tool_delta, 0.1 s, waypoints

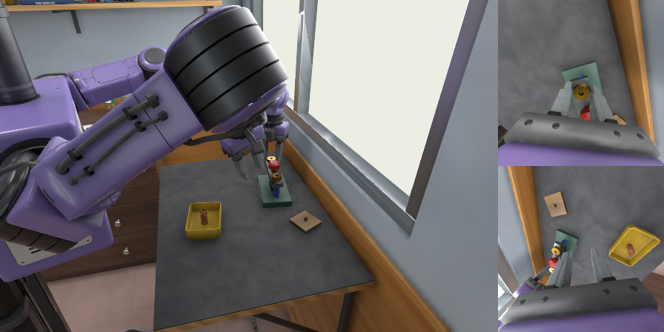R -2 378 649, 19 95 25, -79 30 -54, 38. L 64 459 852, 0 100 0, 93 0 -37, 35. Base. Camera 558, -1 50 87, 100 2 0

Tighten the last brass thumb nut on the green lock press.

R500500500500499501500 L500500499500500429500 B500500500
